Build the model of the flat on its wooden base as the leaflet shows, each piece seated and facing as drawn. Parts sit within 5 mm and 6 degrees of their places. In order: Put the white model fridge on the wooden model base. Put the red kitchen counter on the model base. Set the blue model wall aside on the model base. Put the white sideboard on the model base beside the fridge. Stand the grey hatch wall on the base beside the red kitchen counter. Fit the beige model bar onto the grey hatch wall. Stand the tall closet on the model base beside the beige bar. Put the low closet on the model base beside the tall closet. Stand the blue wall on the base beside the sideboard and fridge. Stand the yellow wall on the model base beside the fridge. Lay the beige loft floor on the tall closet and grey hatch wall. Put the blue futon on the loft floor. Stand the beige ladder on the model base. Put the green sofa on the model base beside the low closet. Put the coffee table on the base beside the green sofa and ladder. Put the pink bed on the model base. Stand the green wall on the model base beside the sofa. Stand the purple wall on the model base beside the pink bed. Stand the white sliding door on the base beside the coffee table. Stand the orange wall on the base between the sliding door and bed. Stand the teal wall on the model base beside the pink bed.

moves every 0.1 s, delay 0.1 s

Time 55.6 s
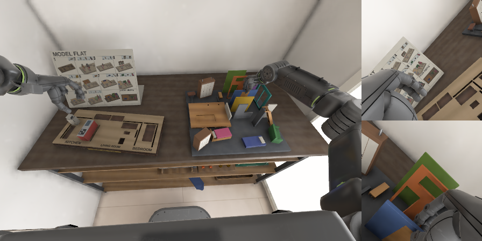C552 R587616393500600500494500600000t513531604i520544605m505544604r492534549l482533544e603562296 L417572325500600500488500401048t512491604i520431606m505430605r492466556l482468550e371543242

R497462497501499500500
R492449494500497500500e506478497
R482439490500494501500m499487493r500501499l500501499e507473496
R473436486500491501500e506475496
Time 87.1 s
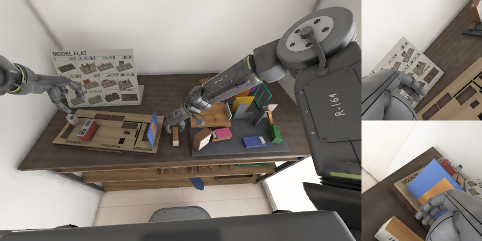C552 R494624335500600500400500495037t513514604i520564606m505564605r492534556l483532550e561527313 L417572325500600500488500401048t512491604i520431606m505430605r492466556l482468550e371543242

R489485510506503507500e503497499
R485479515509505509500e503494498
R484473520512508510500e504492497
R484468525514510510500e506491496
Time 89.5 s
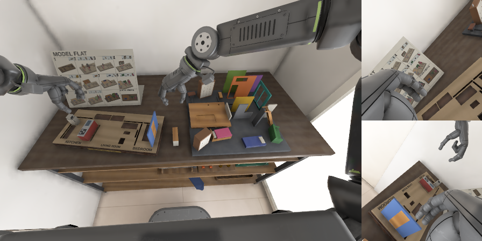C552 R493580336501600500400501495037t513514604i520564606m505564605r492534556l483532550e576512303 L417572325500600500488500401048t512491604i520431606m505430605r492466556l482468550e371543242

hold
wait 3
R501512499e503513506
R501526499e505524511
R501540499e506535515
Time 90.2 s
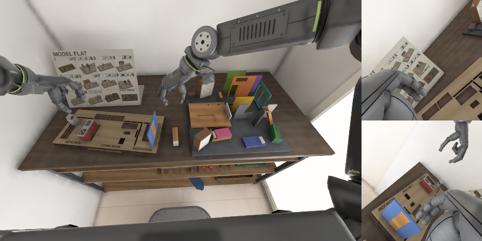C552 R493580335501600500400501494037t513514604i520564606m505564605r492534556l483532550e576513303 L417572325500600500488500401048t512491604i520431606m505430605r492466556l482468550e371543242

R502548499e506539516
R501551499
R501553498500500501500
R500553498
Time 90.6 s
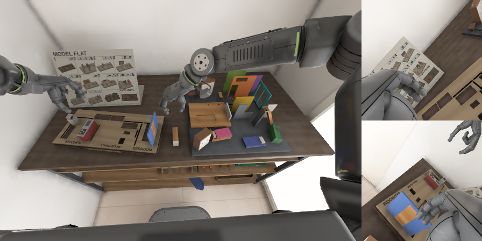C552 R493594335501600500400501494037t513514604i520564606m505564605r492534556l483532550e578523307 L417572325500600500488500401048t512491604i520431606m505430605r492466556l482468550e371543242

R501553498
R501553498e491529510
R501552499
R501547499
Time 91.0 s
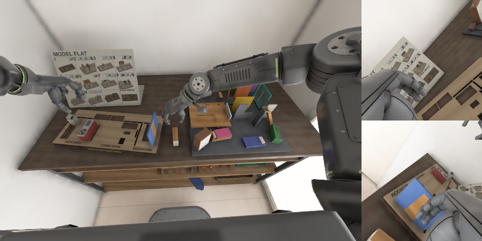C552 R493610335500600499400500494037t513514604i520564606m505564605r492534556l483532550e576534311 L417572325500600500488500401048t512491604i520431606m505430605r492466556l482468550e371543242

R501539499
R501526498
hold
hold
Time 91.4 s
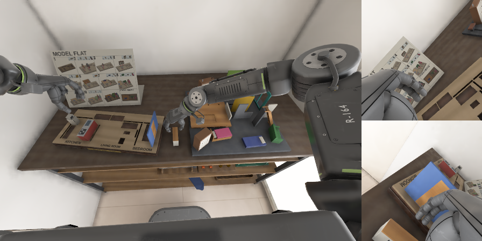C552 R493624335500600499400500494037t513514604i520564606m505564605r492534556l483532550e574542313 L417572325500600500488500401048t512491604i520431606m505430605r492466556l482468550e371543242

hold
hold
hold
R501508500
R502517500
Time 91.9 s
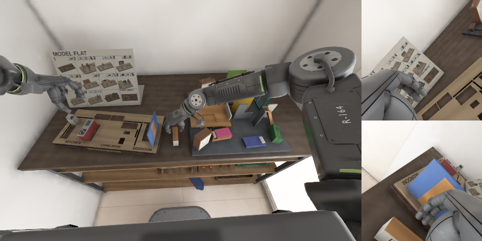C552 R493625335500600500400500494037t513514604i520564606m505564605r492534556l483532550e574542313 L417572325500600500488500401048t512491604i520431606m505430605r492466556l482468550e371543242

R502523499500499500500
R502524499500498500500e497520502
R501518499e495514502
hold
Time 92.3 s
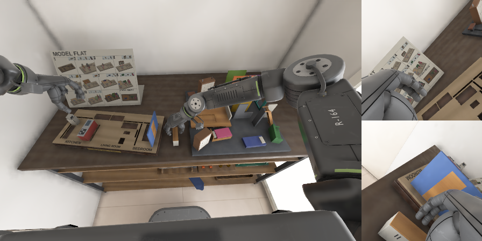C552 R493631335500600499400500493037t513514604i520564606m505564605r492534556l483532550e573547314 L417572325500600500488500401048t512491604i520431606m505430605r492466556l482468550e371543242

hold
Rt500503500i500496500m500497500
Rt500505500i500494500m500495500
Rt500505500i500494500m500495500
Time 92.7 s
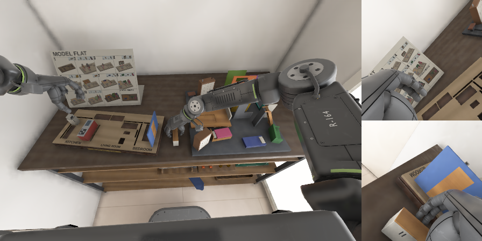C552 R493633335500600499400500492036t513515604i520563606m505564605r492534556l483532550e573548314 L417572325500600500488500401048t512491604i520431606m505430605r492466556l482468550e371543242

Rt500504500i500494500m500495500
Rt500504500i500494500m500495500
Rt500504500i500493500m500495500
Rt500499500i500498499m500495500
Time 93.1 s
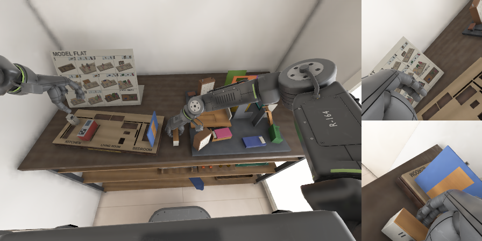C552 R493633335500600499400500492024t513520604i520556606m505557605r492534556l483532550e572548314 L417572325500600500488500401048t512491604i520431606m505430605r492466556l482468550e371543242

Rt500501500i500497499m500499500
Rt501509498i499495498m500498498r500500499l500500499
Rt502517496i499492498m500495498r500500497l500500498
Rt502520494i498490497m500493497
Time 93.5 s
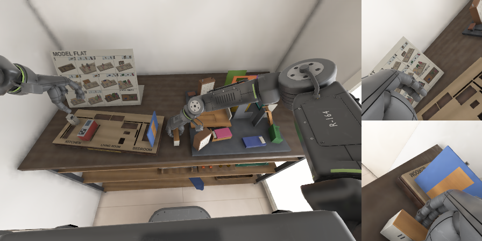C552 R493633335500600499400500492022t513519605i520554605m505555605r492534556l482532550e572548314 L417572325500600500488500401048t512491604i520431606m505430605r492466556l482468550e371543242

Rm500492497l501500498
Ri498489497r500500498l501500498
Rr500500498
Rr500500498l500500498
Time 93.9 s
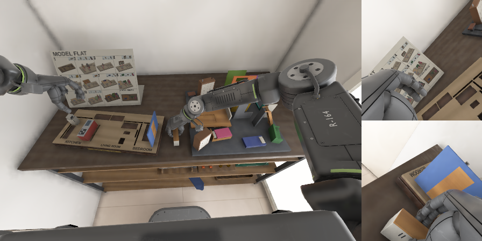C552 R493633335500600499400500492020t513522604i520554606m506555605r492534552l483533547e572548314 L417572325500600500488500401048t512491604i520431606m505430605r492466556l482468550e371543242

hold
Rr500500498l500500498
R501498499
R501490499
R502481500501501501500r500501498l500501499
R506471506501504501500
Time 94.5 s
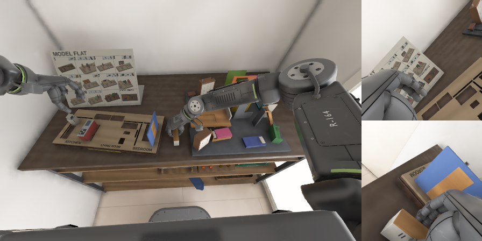C552 R493633335500600499400500492020t513522604i520554606m506555605r492533550l482533545e573548314 L417572325500600500488500401048t512491604i520431606m505430605r492466556l482468550e371543242

R511465515500509502500
R519465526500515502500
R525468535499520503500e517481492
R529472541499523503500r499501499l500501499e518484491
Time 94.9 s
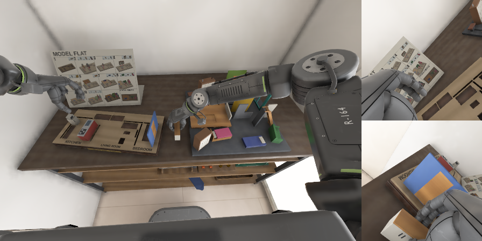C552 R496624339499600500400499500020t513522604i520554606m506555605r492534548l482534544e577542313 L417572325500600500488500401048t512491604i520431606m505430605r492466556l482468550e371543242

R530474543500524503500e517490492
R531475544500525503500
R531475544500525503500
R531475544501525503500
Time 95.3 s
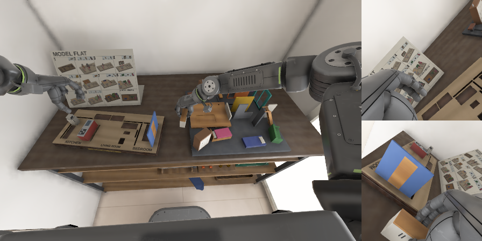C552 R504616352495600500403496525020t513522604i520554606m506555605r491535547l482535543e582538310 L417572325500600500488500401048t512491604i520431606m505430605r492466556l482468550e371543242

R531476544501525503500e509492494
R530476544501525503500e506492495
R530476543501525503500e505494496
R531476543502525503500e504496497
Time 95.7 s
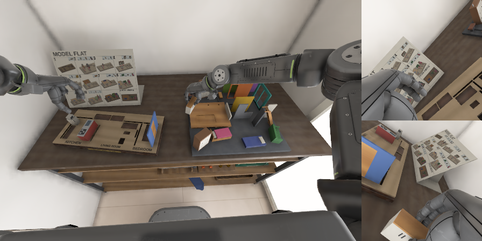C552 R513608366492600502413493549020t513522604i520554606m506555605r491535547l482535543e585535308 L417572325500600500488500401048t512491604i520431606m505430605r492466556l482468550e371543242

R531475544502526503500e502497498
R531475544502526503500e499498500
R530475544502525503500e496499502
R530477543502525503500e494500503
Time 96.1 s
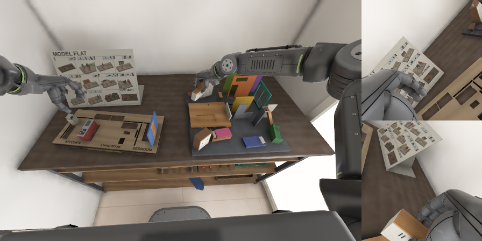C552 R523601380490599505430489571020t513522604i520554606m506555605r491535547l482535543e587534307 L417572325500600500488500401048t512491604i520431606m505430605r492466556l482468550e371543242

R528478541502524503500e492501504
R525480536502521502500e490501505
R521483530502518502500
R514488519502512501500
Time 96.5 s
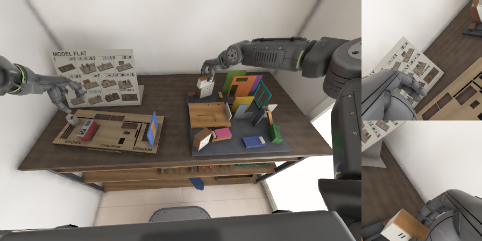C552 R531594393488599509451486586020t513522604i520554606m506555605r491535547l482535543e585534308 L417572325500600500488500401048t512491604i520431606m505430605r492466556l482468550e371543242

R508493510
hold
hold
hold
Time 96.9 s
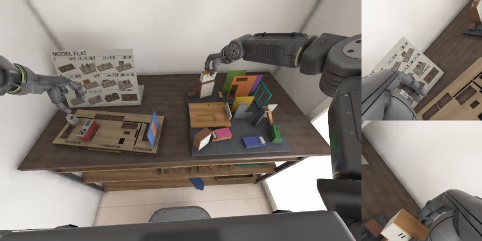C552 R535591399489599512460485590020t513522604i520554606m506555605r491535547l482535543e583533308 L417572325500600500488500401048t512491604i520431606m505430605r492466556l482468550e371543242

hold
hold
hold
R500500498
hold
hold
R500499498
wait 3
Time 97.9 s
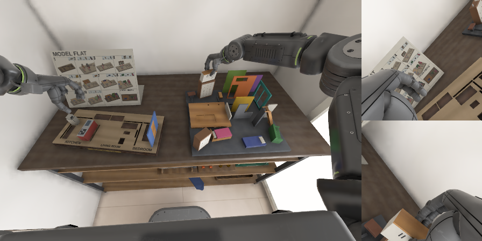C552 R535591399489599512460485590020t513522604i520554606m506555605r491535547l482535543e583533308 L417572325500600500488500401048t512491604i520431606m505430605r492466556l482468550e371543242

B500500502
B500500508
B500500518
B500500528
B500500537
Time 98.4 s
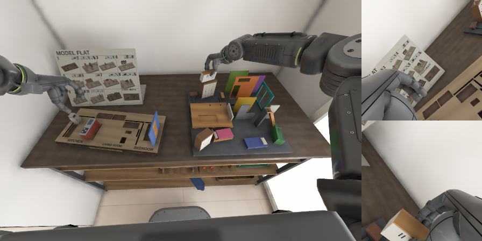C552 R534591398489599512460485590020t513522604i520554606m506555605r491535547l482535543e583533308 L417572325500600499488499401048t512491604i520431606m505430605r492466556l482468550e371543241

B500500545
B500500553
B500500561
B500500567
